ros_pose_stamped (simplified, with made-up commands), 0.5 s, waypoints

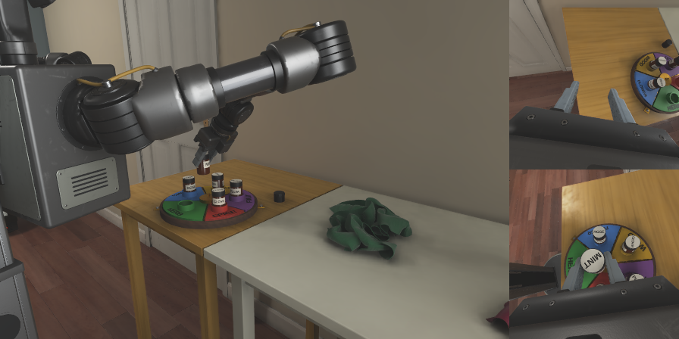R 442 -107 980, 9 63 -77, 99 -13 1, 37. L 529 253 1026, 53 -37 -77, -57 -82 0, 55. Camera -319 -765 1237, 81 51 -28, 53 -85 -2
right_pose: {position: {x: 0.4424, y: -0.1066, z: 0.9799}, orientation: {x: -0.705, y: -0.622, z: -0.257, w: 0.222}}
right_gripper: {position: 0.0366}
left_pose: {position: {x: 0.5292, y: 0.2531, z: 1.0262}, orientation: {x: 0.897, y: -0.280, z: 0.326, w: 0.102}}
left_gripper: {position: 0.0547}

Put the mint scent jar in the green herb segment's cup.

right_pose: {position: {x: 0.3840, y: -0.0827, z: 0.9210}, orientation: {x: -0.667, y: -0.663, z: -0.240, w: 0.242}}
right_gripper: {position: 0.0325}
left_pose: {position: {x: 0.5291, y: 0.2534, z: 1.0261}, orientation: {x: 0.897, y: -0.280, z: 0.326, w: 0.102}}
